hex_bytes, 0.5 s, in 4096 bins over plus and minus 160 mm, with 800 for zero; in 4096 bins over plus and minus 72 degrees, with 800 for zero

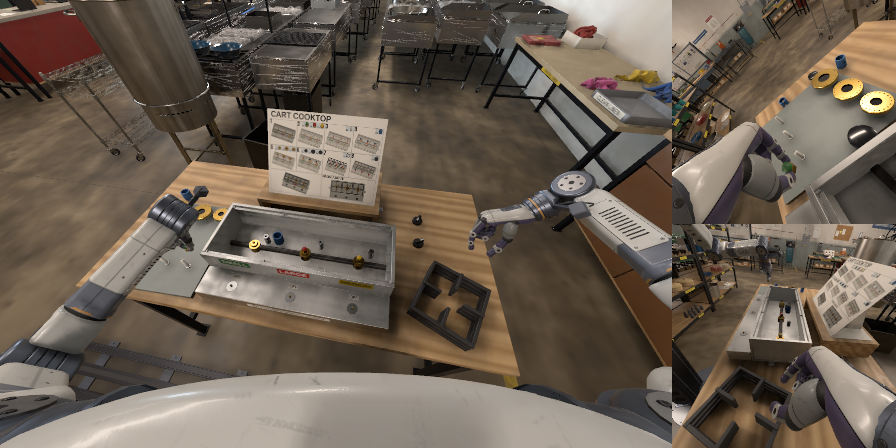R 389 512 317, -23 87 -44, -89 0 46, 17, tips 15 24 124, 15 70 125, 6 43 74, -10 40 66, -21 39 59. L -448 567 358, 0 100 1, 97 1 -25, 4, tips 15 -33 124, 17 -58 125, 6 -44 64, -10 -41 57, -22 -41 52. Base. Head 0 52. Camera 1524, 0 79 62, 100 0 0

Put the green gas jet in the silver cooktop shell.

800800800800800800D27800800800800800800800800800800800800800800800B7BB877E27F47F8A05FFF80E7FA8028008008008007F37F0800800800800800800800800800800800
